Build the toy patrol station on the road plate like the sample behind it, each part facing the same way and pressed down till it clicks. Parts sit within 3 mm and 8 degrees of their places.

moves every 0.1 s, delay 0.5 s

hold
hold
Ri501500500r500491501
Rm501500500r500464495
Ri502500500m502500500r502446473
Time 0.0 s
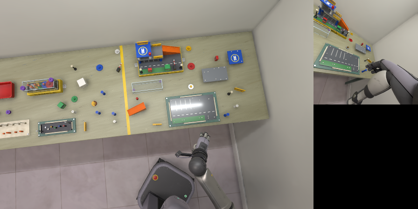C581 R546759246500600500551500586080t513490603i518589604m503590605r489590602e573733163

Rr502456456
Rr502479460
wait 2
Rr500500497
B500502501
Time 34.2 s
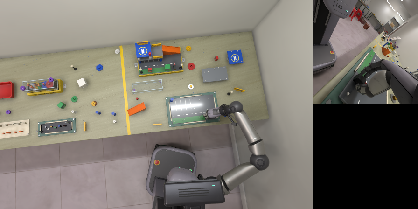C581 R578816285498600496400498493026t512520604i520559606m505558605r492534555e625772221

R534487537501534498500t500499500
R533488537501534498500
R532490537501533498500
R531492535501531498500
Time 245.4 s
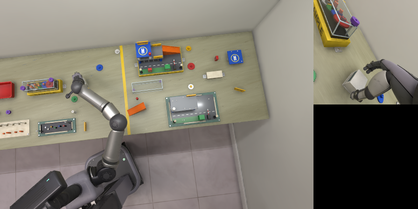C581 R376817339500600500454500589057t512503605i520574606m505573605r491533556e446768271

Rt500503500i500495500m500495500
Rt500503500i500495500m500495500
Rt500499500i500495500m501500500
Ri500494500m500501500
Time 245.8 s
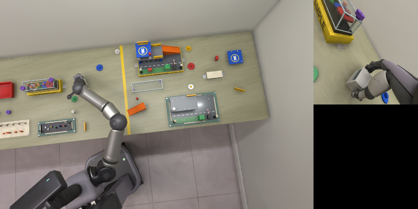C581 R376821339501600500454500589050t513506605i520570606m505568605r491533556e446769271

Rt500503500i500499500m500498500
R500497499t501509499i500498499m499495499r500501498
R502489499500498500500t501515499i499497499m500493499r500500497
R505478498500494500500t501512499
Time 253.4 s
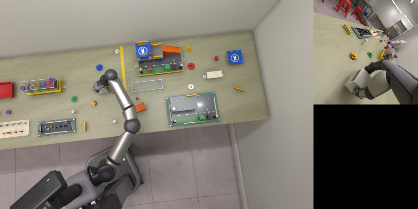C581 R411813326500600500403500477041t513510605i519563605m505563605r491535549e462781268

R498488501
hold
hold
hold
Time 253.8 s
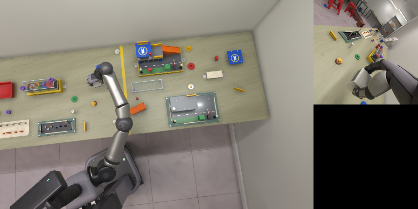C581 R409792331500600500401500486041t513510605i519563605m505563605r491536547e452771270

hold
B497496500
B492490500
B487483501
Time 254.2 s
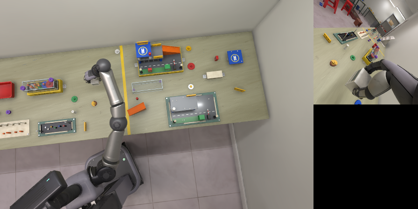C581 R408785332500600500401500489041t513510605i519563605m505563605r491536547e446768271

R502498498 B482477501
B476471501
B472465501
B468459501
B465455501
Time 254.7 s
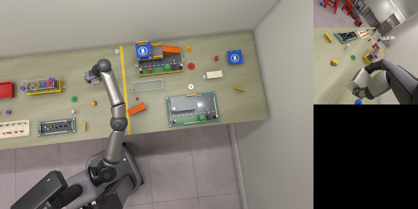C581 R411786331500600500401500489041t513510605i519563605m505563605r491536547e451768270

B462452501
B460450501
B458448502
B458446502
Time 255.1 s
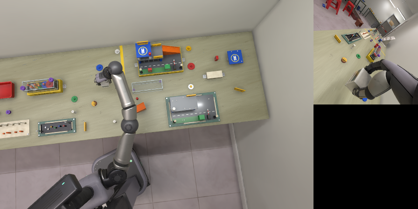C581 R428785327500600500401500488041t513510605i519563605m505563605r491536547e470768266

B458446502
B458447501
B459448501
B461451501
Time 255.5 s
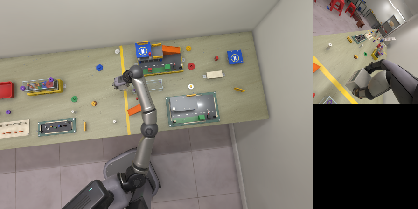C581 R454785322500600500401500488041t513510605i519563605m505563605r491536547e497768260

B464454502
B467459502
B471463501
B475469501
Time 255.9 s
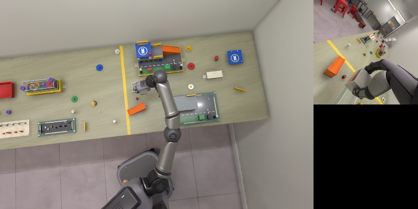C581 R483785316500600500401500488041t513510605i519563605m505563605r491536547e526768255

Rt500517497r500501499 B480475501
B485481500
B491488500
B496495500
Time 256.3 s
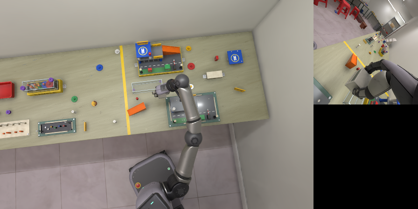C581 R505785311500600500401500487041t513510605i519563605m505563605r491536547e544768251

hold
hold
hold
hold
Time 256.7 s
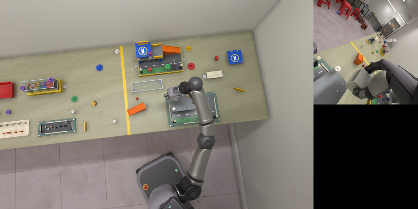C581 R519785308500600500401500487041t512510604i519563605m505563605r491536547e559768248

R503509496
R505519494500501500500
R506526493
R505526495
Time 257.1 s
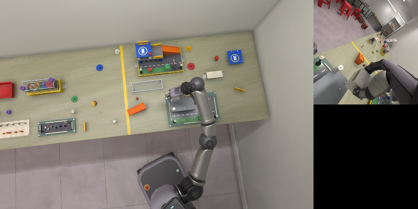C581 R520785308500600500401500487041t512510604i519563605m505563605r491537546e560768248

R502521496501501500500
R500515498
R499509498
R500505499
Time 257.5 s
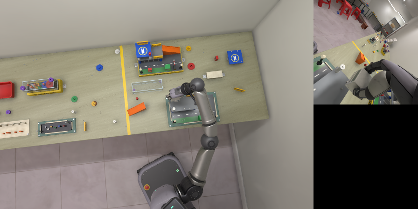C581 R522790307500600500401500488041t512510604i519563605m505563605r491537546e567771247

R499502499
hold
hold
hold
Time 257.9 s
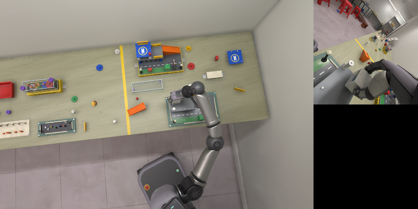C581 R523797306500600501401500488041t512510604i519563605m505563605r491537546e571773246

R499499499498500500500
R498500500497501500500
R497501500497501500500
R498502500497501500500
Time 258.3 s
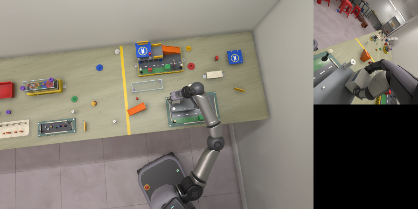C581 R523798306500600501401500489041t512510604i519563605m505563605r491537546e571774246

R499502500
R499502499
R499503499
R499505499
R500505499t502517498
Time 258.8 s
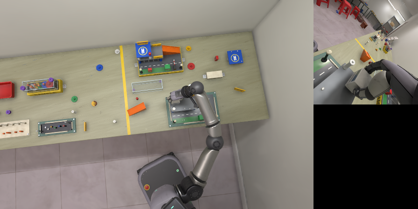C581 R522799306500600497401500489041t512510604i519563605m505563605r491537546e570774246

hold
R500502499
hold
hold
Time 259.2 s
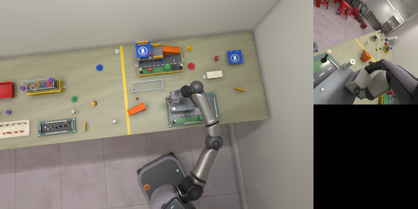C581 R522800306500600496401499490041t512510604i519563605m505563605r491537546e569774247

R500503500t502526495i499487497m500488497r500500501
R500504500t503534491i499482495m500484495
R500507500t503535490
R500510501t503536490i499482495m499483495
R501512501i498482495
R501515502
R501516502
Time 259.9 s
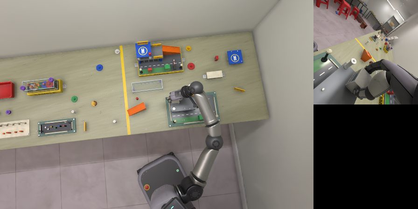C581 R522801306499600496401499490040t512510604i519563605m505563605r491537547e570775247

R501517503
hold
hold
R501510501
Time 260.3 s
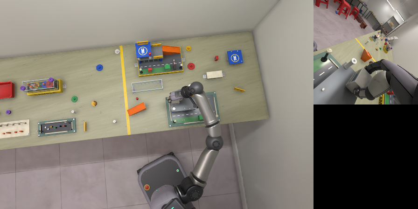C581 R522801306499600497401499490040t512510604i519562605m505562605r491537547e570775247

R500505500
R500502500
R500500499t503528494i499487497m500487496
R500500499t501510499i500495499m500495499
Rt500499500i500501500m500501500
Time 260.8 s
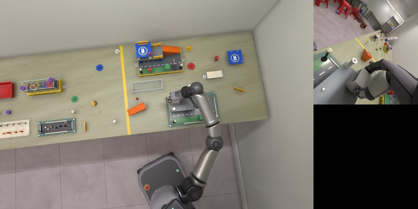C581 R522802306499600497401498490040t512510604i519562605m505562605r491537547e570775247

Rt500498500i500502500m500502500
Rt500497500i500503500m500503500
Rt500497500i500504500m500504500
Rt501494500i500509500m500509500r500498503
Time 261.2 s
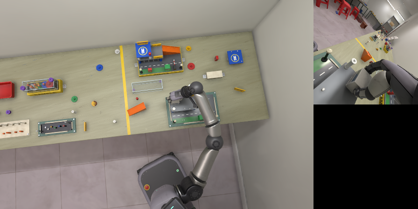C581 R522801306500600496401499490040t512509604i519562605m505563605r491537547e570775246

R499499499t501497500r500499504
Rt501500500r500499504
Rr500499505
R499497499
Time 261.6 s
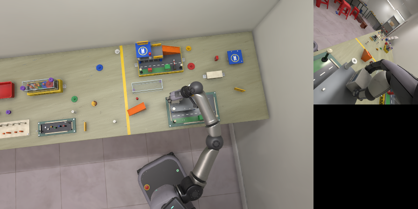C581 R522802306500600496401499490047t512506604i519566605m505566605r491537547e570775246

R497487498r500499503
R493477497500501500500
R478472492501503500500
R461474486501504500500e491490500
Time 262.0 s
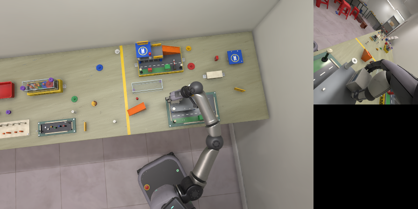C581 R522802306500600496401499490057t513504604i519573605m505574605r491535551e570775246

R447483481501506500500t500501500e491492502
R441494479500507500500t500505500i501495500m501496500
R439503478500507500500t500513500i501487500m501488500
R439508478501507500500m500488500
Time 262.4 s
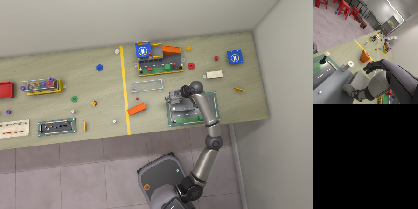C581 R520797306500600496400499491057t513504604i519574605m505574605r491534555e569773246

R438510478501507500500t500503500i500498500m500499500
R438510478501507500500t501513498i499494499m500495498r500500499
R439510478501507500500t500503500i500498500m500497500r500500501e474494504
R439510478501507500500m500495500e470495504
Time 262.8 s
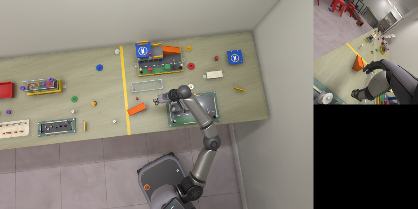C581 R502792300500600497400500498052t513507604i520571605m505572605r491534555e566770247

R439511478501507501500t500508498i499495499m500495499r500500499
R439511478501507501500t500499500i500501500m499500500r501500500
R439512478501508500500i500501500m500500501
R439512478501508500500r500500501
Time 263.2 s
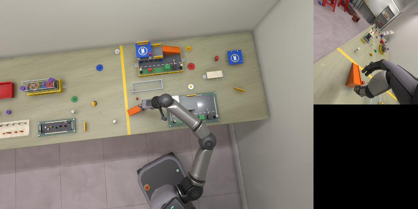C581 R480795293500600498400500507031t513519604i520562605m505563605r491534555e559767248

R440514479501507500500
R444516480501506500500e454502494
R455518483501505500500
R468519488501504500500
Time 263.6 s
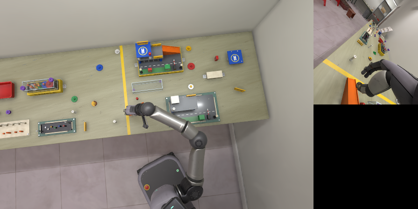C581 R458799285500600499401500516024t513522603i520559605m505559604r492534555e547764249

R482517493
R493513497500501501500
R498507498
R500503499
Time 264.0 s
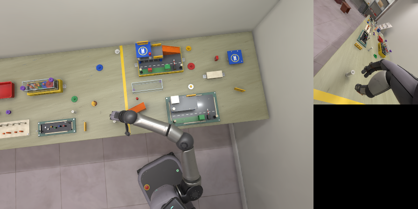C581 R435806278501600499403501525029t513519604i520560605m505560606r492534556e527763247

hold
hold
hold
R501505499
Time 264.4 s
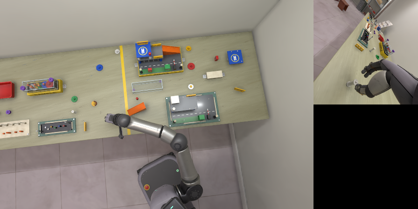C581 R431811277500600500404500527029t513519604i520560605m505560606r492534556e523764246

R501511500
R501518500
R500521500501500500500t500503500i500497500m500495499
R500520499t500504500m500494499
R500516499t500504500i500497500
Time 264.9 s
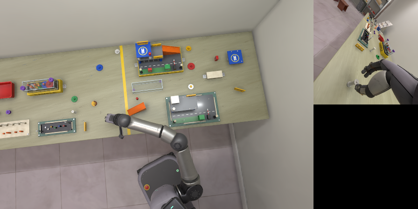C581 R431812276500600499404500527029t513519604i520560605m505560606r492534556e523765246

Rt500503500i500497500m500495500
R500504499t500503500i500497500m500496500
Rt500503500i500497500m500496500
Rt499503500i500497500m500495500
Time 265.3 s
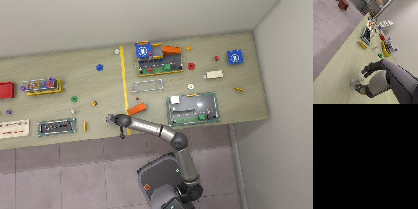C581 R431818277500600500404500527026t513520604i520559605m505558605r492534556e523766247

Rt499503500i500497500m500495500
Rt500503500i500497500m500495500
Rt500504500i500497500m500495500
Rt500499500i500496500m500499500
